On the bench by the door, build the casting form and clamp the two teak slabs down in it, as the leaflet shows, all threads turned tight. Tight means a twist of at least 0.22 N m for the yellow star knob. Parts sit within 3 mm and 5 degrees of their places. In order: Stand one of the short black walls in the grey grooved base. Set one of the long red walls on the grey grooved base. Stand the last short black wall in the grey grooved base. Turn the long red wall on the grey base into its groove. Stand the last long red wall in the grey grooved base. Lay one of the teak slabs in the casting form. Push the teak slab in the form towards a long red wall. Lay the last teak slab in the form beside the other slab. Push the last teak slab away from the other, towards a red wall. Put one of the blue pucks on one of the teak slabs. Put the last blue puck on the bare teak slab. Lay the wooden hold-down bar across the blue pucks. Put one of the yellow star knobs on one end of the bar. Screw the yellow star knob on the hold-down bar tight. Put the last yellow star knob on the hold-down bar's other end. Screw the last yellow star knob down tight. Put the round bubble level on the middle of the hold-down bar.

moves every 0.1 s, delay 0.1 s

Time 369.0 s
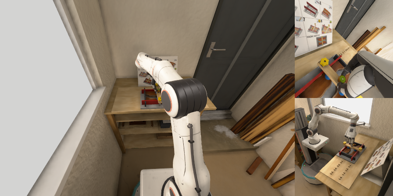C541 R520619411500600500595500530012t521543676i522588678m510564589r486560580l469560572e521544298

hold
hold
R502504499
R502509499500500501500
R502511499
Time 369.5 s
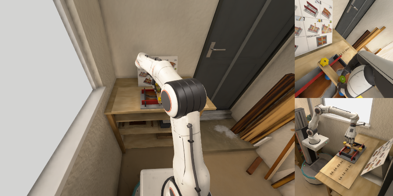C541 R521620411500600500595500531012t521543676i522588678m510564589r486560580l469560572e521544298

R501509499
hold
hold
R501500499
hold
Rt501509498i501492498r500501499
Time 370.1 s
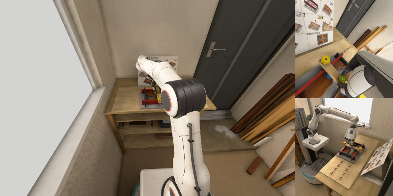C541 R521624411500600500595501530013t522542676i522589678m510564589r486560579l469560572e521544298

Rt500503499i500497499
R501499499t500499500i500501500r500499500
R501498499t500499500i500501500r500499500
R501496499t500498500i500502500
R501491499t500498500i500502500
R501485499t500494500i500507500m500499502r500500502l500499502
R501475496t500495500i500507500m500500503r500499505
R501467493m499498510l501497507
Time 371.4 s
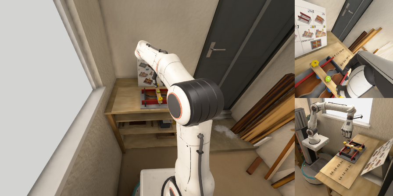C541 R522599400500600500595500530023t521535676i522598678m509561604r486557592l470555583e524538286

R502487486m500501502l500500501
R501495493
Rm500500501
R501500499
hold
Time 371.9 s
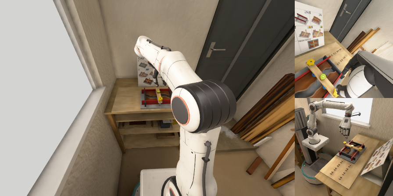C541 R522596397500600500595500530024t521535676i522598678m509562605r485557594l469556584e525537283

hold
hold
hold
hold
hold
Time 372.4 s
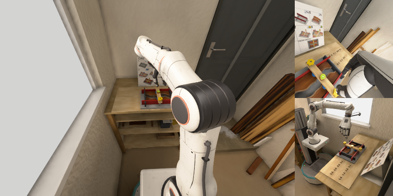C541 R522596397500600500595500530023t521535676i522598678m509562605r485557594l469556584e525537283

hold
hold
hold
hold
hold
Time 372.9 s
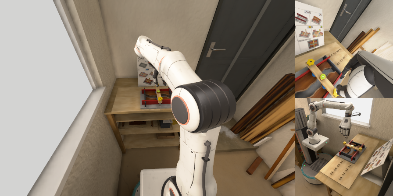C541 R522596397500600500595500530023t521535676i522598678m509562605r485557594l469556584e525537283

done
